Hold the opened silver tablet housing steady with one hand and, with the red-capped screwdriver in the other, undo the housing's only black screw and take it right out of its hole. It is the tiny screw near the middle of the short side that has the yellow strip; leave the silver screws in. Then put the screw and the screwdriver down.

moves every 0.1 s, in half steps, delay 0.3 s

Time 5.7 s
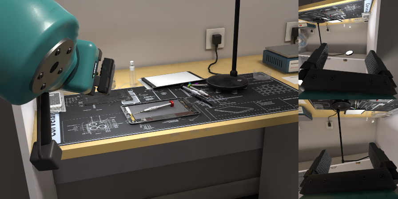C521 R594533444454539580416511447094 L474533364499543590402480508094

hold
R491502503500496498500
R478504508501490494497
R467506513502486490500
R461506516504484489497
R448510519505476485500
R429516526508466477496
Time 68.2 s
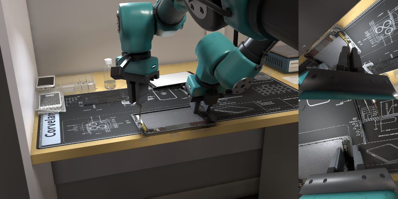C521 R533593477488588546597500526024 L493580455500600500412500548010

L500494502500556500500
L498496502500590500500
L498500500500604500500
L498500500500606500500
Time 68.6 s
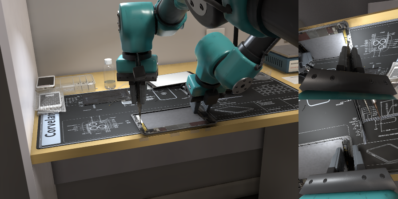C521 R533593477488588546597500526024 L494580455500600500401500516010

L498500502500602500500
L500500502500602500500
L500500502500604502500
L500500502500602502500
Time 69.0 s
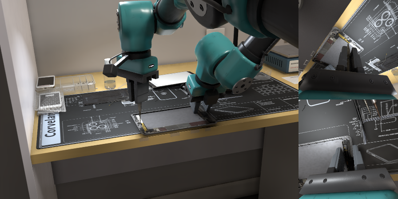C521 R533593477488588546597500526024 L493579455500600500436500577010

L502500500498602500500
L502500500498604500500
L500500502500604500500
L500500502500604500500
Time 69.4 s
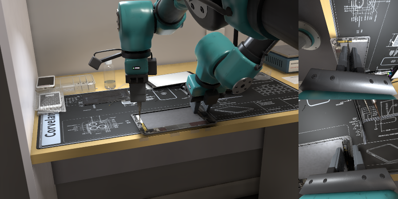C521 R533593477488588546597500526024 L493579456500600500508500600010

L502500502500602500500
L502500500500602500500
L502500500500604500500
L500498500500606500500
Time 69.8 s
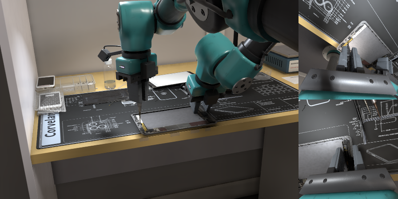C521 R533593477488588546597500526024 L493579456500600500576500565010

L502498500500604500500
L502500500500606500500
L502500498500610500500
L500500498500610500500
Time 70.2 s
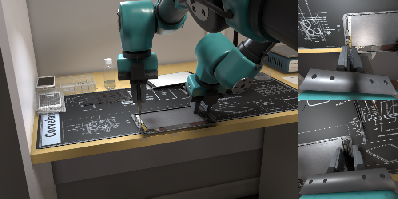C521 R533593477488588546597500526024 L494579456500600500600500493010

L500498498500608500500
L500500498500608502500
L500500498500606502500
L500500498500606500500
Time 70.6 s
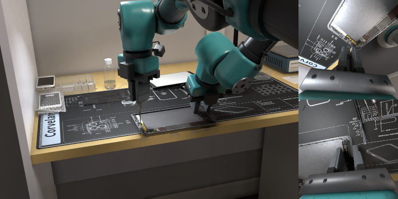C521 R533593477488588546597500526024 L494579456500600500564500423010

L500502498500604500500
L500500498500606500500
L500500500500604500500
L498498500500604500500
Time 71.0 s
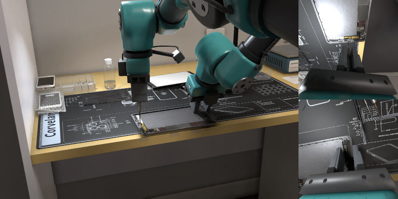C521 R533593477488588546597500526024 L494579455500600500491500400010

L498500500500600500500
L498504500500568500500
L500510500500528500500
L500510500
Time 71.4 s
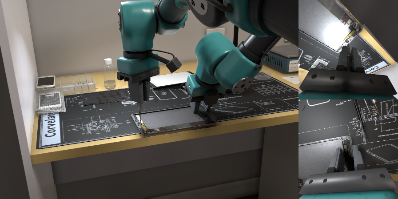C521 R533593477488588546597500526024 L494579455500600500423500436010

hold
hold
L500506500500456500500
L502506500500414500500
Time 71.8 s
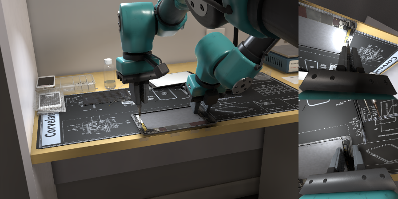C521 R533593477488588546597500526024 L494580455500600500407500462010

L502506500500398500500
L502506500500394500500
L500506502500394500500
L500506502500394500500
